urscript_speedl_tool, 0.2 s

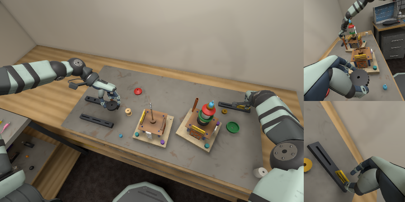R 416 617 367, 16 99 -5, 32 -1 95, 12, tips 13 22 104, 13 57 105, 6 36 62, -8 34 56. L -209 507 327, 9 84 -54, -99 0 -16, 30, tips 13 -9 104, 12 -66 105, 6 -37 55, -8 -35 49. Base. Camera 675, -6 83 55, 100 7 0

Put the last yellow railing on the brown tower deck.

speedl(in_tool([0.007, 0.004, 0.025, 0.00, 0.00, 0.00]), a=5) # right
rq_move(218) # right
set_thumb([0.000, 0.000, 0.000]) # right
set_index([0.000, 0.000, 0.000]) # right
set_middle([0.000, 0.000, 0.000]) # right
set_ring([0.000, 0.000, 0.000]) # right
speedl(in_tool([0.000, 0.000, 0.000, 0.00, 0.00, 0.00]), a=5) # left
rq_move(207) # left
set_thumb([0.000, 0.000, 0.000]) # left
set_index([0.000, 0.000, 0.000]) # left
set_middle([0.000, 0.000, 0.000]) # left
set_ring([0.000, 0.000, 0.000]) # left
set_base([0.000, 0.000, 0.00])
